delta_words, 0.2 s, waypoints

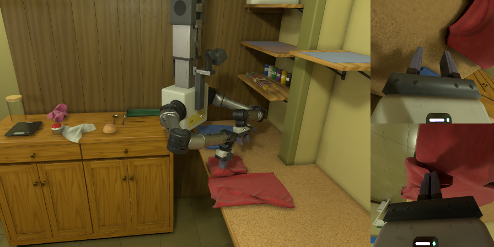R 223 810 1313, -8 99 -6, 76 10 64, 3. L 377 767 1537, 18 98 -11, -87 10 -49, 40. Base. Camera 891, 1 39 92, 100 -2 0

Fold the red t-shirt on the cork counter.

R left 1 up 2 ccw 1 close 2 L right 0 B500500500
